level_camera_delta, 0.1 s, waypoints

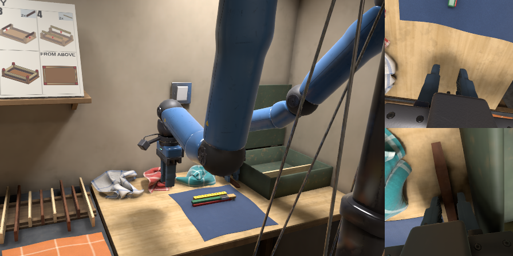R 188 529 1218, 5 100 2, 92 -5 40, 28. L -55 432 948, 0 100 0, 42 0 -91, 30. Base. Camera 549, 1 26 97, 100 -5 0

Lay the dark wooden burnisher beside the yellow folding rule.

R500502500500500500500 L500500500501501499500 B500500500
